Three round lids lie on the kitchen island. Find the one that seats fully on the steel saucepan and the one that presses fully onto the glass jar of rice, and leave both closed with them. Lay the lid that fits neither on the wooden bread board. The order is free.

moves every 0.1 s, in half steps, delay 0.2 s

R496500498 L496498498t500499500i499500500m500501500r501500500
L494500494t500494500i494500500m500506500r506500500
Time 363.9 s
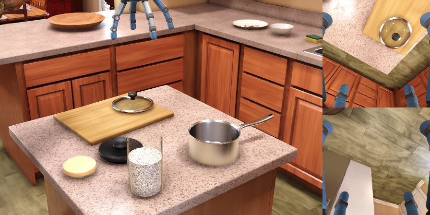C524 R376584411510599499531496405195t500390679i609500679m500609679r391500679e397531510 L485591629509600496408507463195t500610679i610500679m500390679r390500679e406546702

L491504487500502498500t500488500i488500500m500512500r512500500
L484512471500504494500t500489500i488500500m500512500r512500500
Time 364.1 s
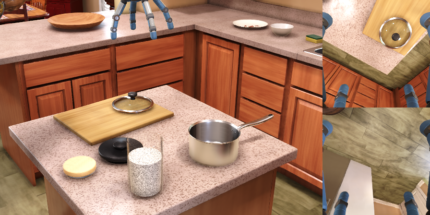C524 R376585411510599499531496405195t500390679i609500679m500609679r391500679e397531510 L485591628509600496408507463195t500609679i609500679m500391679r391500679e406546702

L475518455500506492500t500492500i489500500m500511500r511500500
L466526438499508490500t500495500i489500500m500511500r511500500e512512495
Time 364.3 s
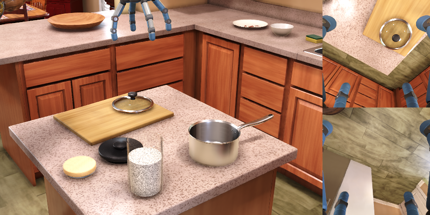C524 R376585411510600499531496405195t500390679i609500679m500609679r391500679e397532509 L484592627510599496407508463181t500600679i600500679m500400679r400500679e406546702

L459534422501508488500t500495500i489500500m500511500r511500500e519510491
L455540413501510488500t500494500i489500500m500511500r511500500e529516486
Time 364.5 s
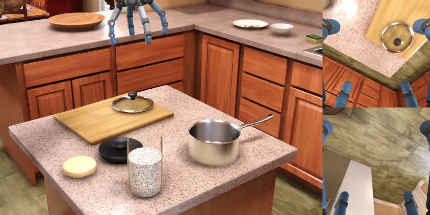C524 R376585411510600499531496405195t500390679i609500679m500609679r391500679e397532509 L481595621513599496407511466170t500596679i594500679m500406679r406500679e407548702

L455544411499512490500t500493500i489500500m500511500r511500500e539522480
L457544412500512492500t500492500i489500500m500511500r511500500e545518475
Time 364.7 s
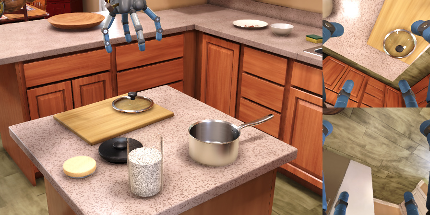C524 R376585411510600499531496405195t500390679i609500679m500609679r391500679e397532509 L477599612518598496406516469159t500592679i587500679m500413679r413500679e408549701

L457546412500510494500t500491500i490500500m500510500r510500500e552514469
L455546413500510496500t500491500i495500500m500505500r505500500e560516460
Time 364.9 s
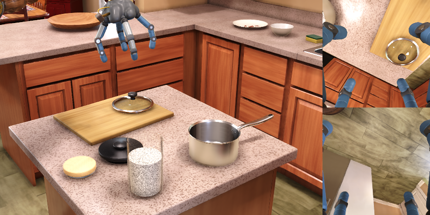C524 R376585411510599499531496405195t500390679i609500679m500609679r391500679e397532510 L472604602521598496406519473148t500588679i580500679m500420679r420500679e412550699

L455546413500512498500t500491500i497500500m500503500r503500500e565516452
L457548412500512500500t500501500e571520442
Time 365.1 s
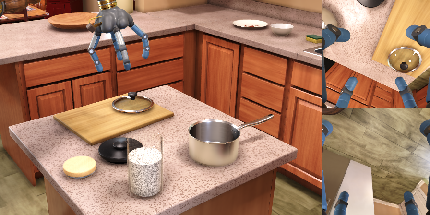C524 R376584411510599499531496405195t500390679i609500679m500609679r391500679e397532510 L468610592523597495405522477136t500582679i574500679m500426679r426500679e418551696

L459548414500510502500t500496500i487500499m500513499r513500499e572518434
L457550414502510504500t500499500i499500500m500501500r501500500
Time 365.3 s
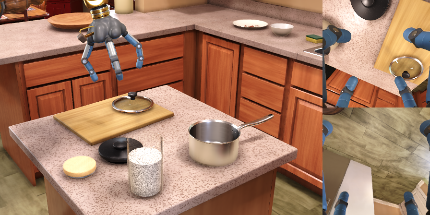C524 R376585411510599499531496405195t500390679i609500679m500609679r391500679e397531510 L463615583524597495404522481130t500576679i573500679m500427679r427500679e425553690

L457550414502512506500t500496500
L459552414502512506500t500497500i499500500m500501500r501500500
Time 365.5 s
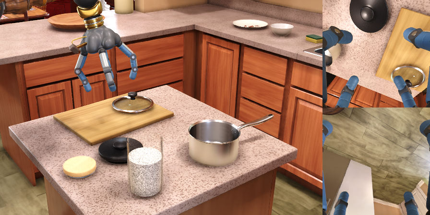C524 R376585411510600499531496405195t500390679i609500679m500609679r391500679e397532510 L459621573523597495404522485124t500576679i567500679m500433679r433500679e433554683

L459552416502510508500i503500500m500497500r497500500e565530410
Re500502500 L459552416503510510500m500498500r498500500e559530408
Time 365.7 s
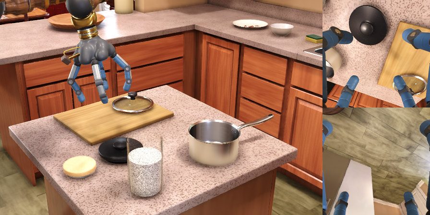C524 R376585411510599499531496405195t500390679i609500679m500609679r391500679e397531510 L454627564520598495403520489125t500575679i570500679m500430679r430500679e442557674

R496498500 L459554416503512512500e552536407
L461554418503512514500
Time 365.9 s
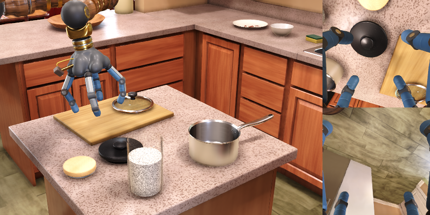C524 R376585411510600499531496405195t500390679i609500679m500609679r391500679e397532510 L450633555517598496402517493123t500573679i570500679m500430679r430500679e449560663

L461554420505510516500
L466548428505508514500
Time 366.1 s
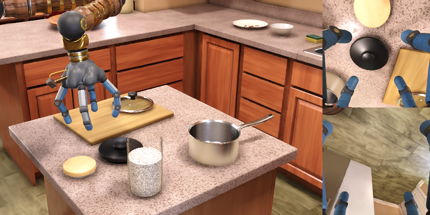C524 R376585411510599499531496405195t500390679i609500679m500609679r391500679e397531510 L446640546512599497401512498124t500573679i572500679m500429679r429500679e455564653

L470540440503508512500e520534431
L477528457500506508500e511522453
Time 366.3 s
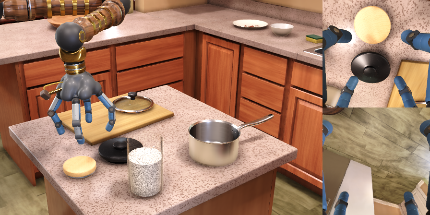C524 R376584411510599499531496405195t500390679i609500679m500609679r391500679e397532510 L442646537506600499400506502125t500573679i572500679m500428679r428500679e459569641

L484518475500504504500
L491508487
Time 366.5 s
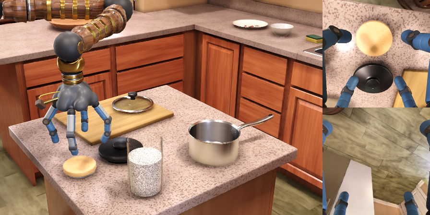C524 R376584411510600499531496405195t500390679i609500679m500609679r391500679e397531510 L439650531502600500400502504125t500573679i572500679m500428679r428500679e462572633

hold
hold
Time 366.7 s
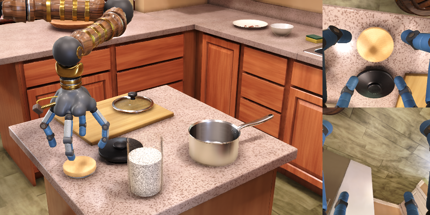C524 R376585411510599499531496405195t500390679i609500679m500609679r391500679e397531510 L438652529500600501400500506125t500573679i572500679m500428679r428500679e462574629

hold
hold
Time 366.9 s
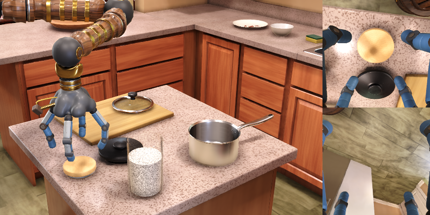C524 R376584412510599499531496405195t500390679i609500679m500609679r391500679e397531510 L438652528501600500400501506125t500573679i572500679m500428679r428500679e462574629

L496498500
L494498498
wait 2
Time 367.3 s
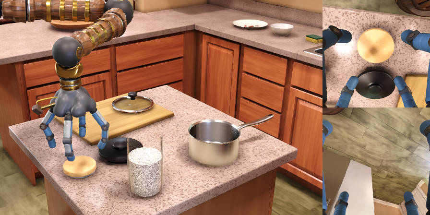C524 R376584411510599499531496405195t500390679i609500679m500609679r391500679e397531510 L438652528501600500400501506125t500573679i572500679m500428679r428500679e462574629

Li499500500m500501500r501500500
L498506500500500502500t500495500i495500500m500505500r505500500
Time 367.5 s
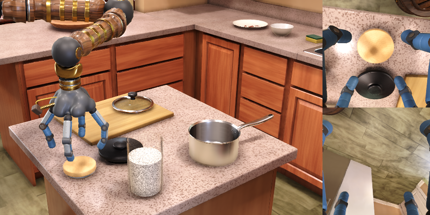C524 R376584411510599499531496405195t500390679i609500679m500609679r391500679e397531510 L437652528501600500400501506125t500573679i572500679m500428679r428500679e462574629

L498516500
L500536500t500495500i495500500m500505500r505500500
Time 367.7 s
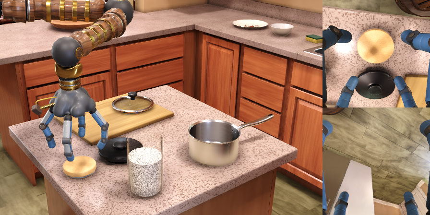C524 R376584411510599499531496405195t500390679i609500679m500609679r391500679e397531510 L437652528500600500400500506124t500573679i572500679m500429679r429500679e462574629

L500550500i496500500m500503500r503500500
L500556498t500491498i487500498m500513498r513500498e498528498
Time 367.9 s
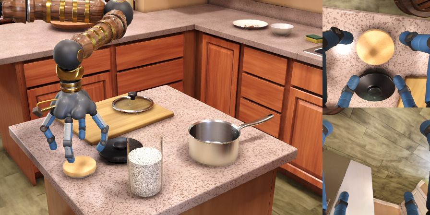C524 R376584411510599499531496405195t500390679i609500679m500609679r391500679e397531510 L437655528500600500400500506116t500569679i568500679m500432679r432500679e462576629

L500552498t500498500i497500500m500503500r503500500
L498538500i502500500m500498500r498500500
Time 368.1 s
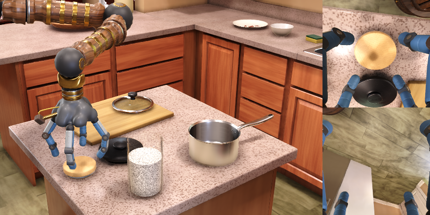C524 R376584411510599499531496405195t500390679i609500679m500609679r391500679e397531510 L438661528499600500400499506113t500567679i566500679m500434679r434500679e462579629

L498522500
L496510500t500501500
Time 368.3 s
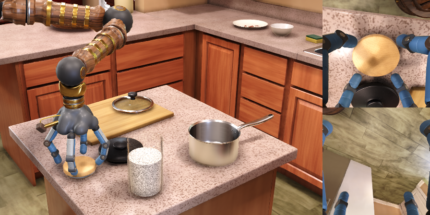C524 R376584411510599499531496405195t500390679i609500679m500609679r391500679e397531510 L438667528499600500400499506104t500563679i561500678m500440678r440500678e462582629

hold
hold
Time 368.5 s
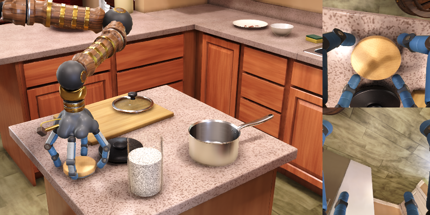C524 R376584411510599499531496405195t500390679i609500679m500609679r391500679e397531510 L438669528499600500400499506109t500565679i564500679m500436679r436500679e461584629

hold
Lt500495500i495500500m500505500r505500500
hold
Lt500495500
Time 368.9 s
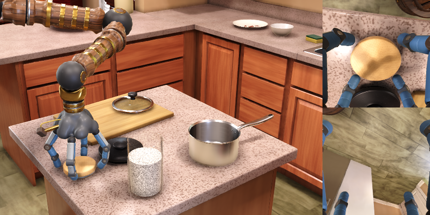C524 R376584411510599499531496405195t500390679i609500679m500609679r391500679e397531510 L438669528500600500400500506110t500565679i565500679m500435679r435500679e461584629

Lt500495500i495500500m500505500r505500500
Lt500495500i495500500m500505500r505500500
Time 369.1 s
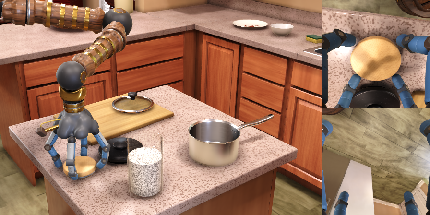C524 R376584411510599499531496405195t500390679i609500679m500609679r391500679e397531510 L438669528500600500400500506104t500562679i562500679m500438679r438500679e461584629

Lt500495500i495500500m500505500r505500500
Lt500499500i501500500m500499500r500500501
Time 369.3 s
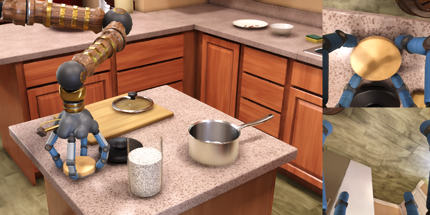C524 R376584411510599499531496405195t500390679i609500679m500609679r391500679e397531510 L438669528500600500400500506099t500559679i560500679m500440679r440500679e461584629

Lt500490497i486500497m500514497r514500497
Lt500479493i471500491m500529491r529500491
Lt500472490i460500485m500540485r539500485
hold
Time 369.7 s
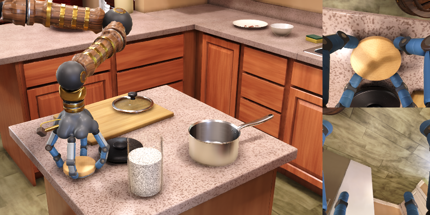C524 R376584411510599499531496405195t500390679i609500679m500609679r391500679e397531510 L438669528500600500400500506093t500556679i557500678m500443679r444500679e461584629

Li462500486
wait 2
L498488500
L498476500
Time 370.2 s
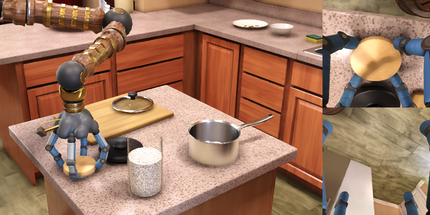C524 R376584411510599499531496405195t500390679i609500679m500609679r391500679e397531510 L438669528500600500400500506091t500555678i556500678m500443678r445500678e461584629

L500458498
L506442494e506470496
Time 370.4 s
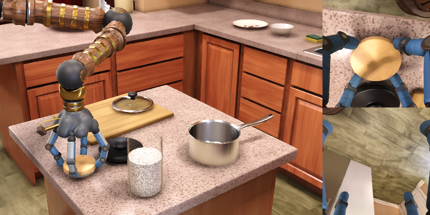C524 R376584411510599499531496405195t500390679i609500679m500609679r391500679e397531510 L438667529500600500400500506091t500555678i556500678m500443678r445500678e461584629

L521426487e508456492
L535416482e509448487
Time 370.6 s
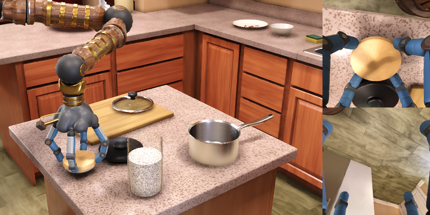C524 R376584411510599499531496405195t500390679i609500679m500609679r391500679e397531510 L438662528500600500400500506091t500555678i556500678m500443678r445500678e461582629

L543410477e509446483
L545408475e507452482
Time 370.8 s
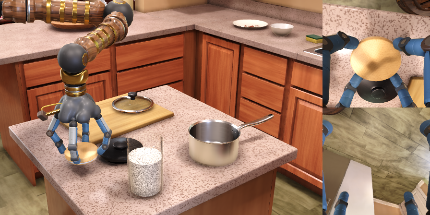C524 R376584411510599499531496405195t500390679i609500679m500609679r391500679e397531510 L442654527500600500400500505091t500555678i556500678m500443678r445500678e462577628

L547408475e507452480
L549414475e505454478
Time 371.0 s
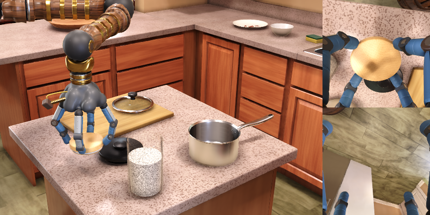C524 R376584411510599499531496405195t500390679i609500679m500609679r391500679e397532510 L447644524500600500400500506091t500555678i556500678m500443678r445500678e463571627

L554418473e504458472
L562422468e504462470
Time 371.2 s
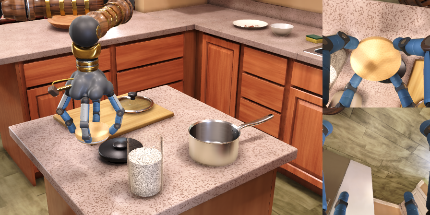C524 R376585411510600499531496405195t500390679i609500679m500609679r391500679e397531510 L452634521499600500400499506091t500555678i556500678m500443678r445500678e464565625

L572440464e504470462
L580458459e505482452
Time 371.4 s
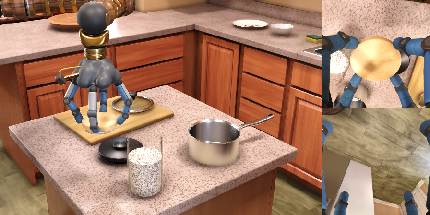C524 R376584412510599499531496405195t500390679i609500679m500609679r391500679e397531510 L459625518499600500400499506091t500555678i556500678m500443678r445500678e464560623

L582482459e505494452
L580502459e505504448
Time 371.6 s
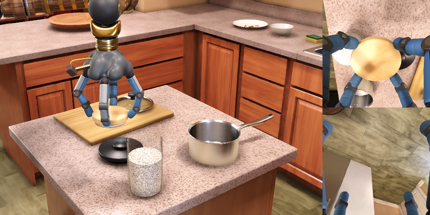C524 R376585412510599499531496405195t500390679i609500679m500609679r391500679e397531510 L468619514499600500400499506091t500555678i556500678m500443678r445500678e464556619

L570514466e503510454
L554516473
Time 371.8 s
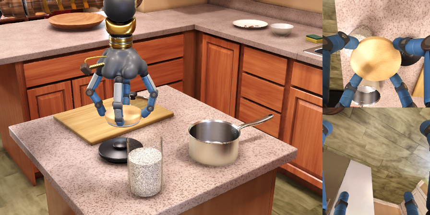C524 R376584411510599499531496405195t500390679i609500679m500609679r391500679e397531510 L477618509499600500400499506091t500555678i556500678m500443678r445500678e465555614

L535514482
L519510489
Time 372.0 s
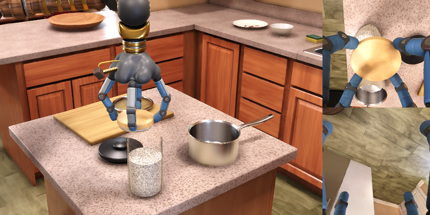C524 R376585411510599499531496405195t500390679i609500679m500609679r391500679e397531510 L485619506498600501400498506091t500555678i556500678m500443678r445500678e465556609

L508504496
hold
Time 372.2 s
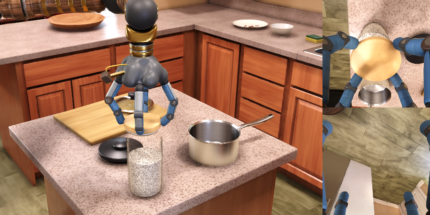C524 R376585411510599499531496405195t500390679i609500679m500609679r391500679e397531510 L488621504499600501400499506091t500555678i556500678m500443678r445500678e465557606

hold
L496506498
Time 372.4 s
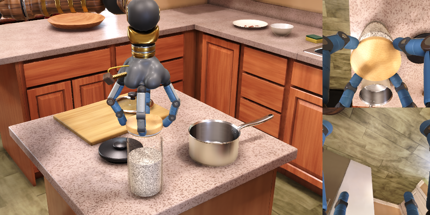C524 R376584411510599499531496405195t500390679i609500679m500609679r391500679e397531510 L489621503499600500400499506091t500555678i556500678m500443678r445500678e465557605

L496514498
L496522498
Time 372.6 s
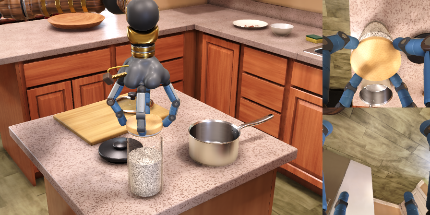C524 R376584412510599499531496405195t500390679i609500679m500609679r391500679e397531510 L489621503499600500400499506091t500555678i556500678m500443678r445500678e465557605

L496526498
L496522498
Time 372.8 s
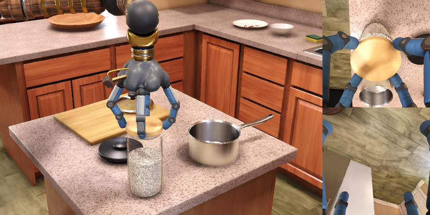C524 R376584411510599499531496405195t500390679i609500679m500609679r391500679e397531510 L489624503500600500400500506091t500555678i556500678m500443678r445500678e465558605

L496514500e500504496
L496510500e500502496
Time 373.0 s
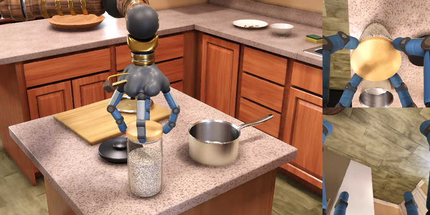C524 R376584411510599499531496405195t500390679i609500679m500609679r391500679e397531510 L489627503499600500400499506091t500555678i556500678m500443678r445500678e465560605

L496508500
hold
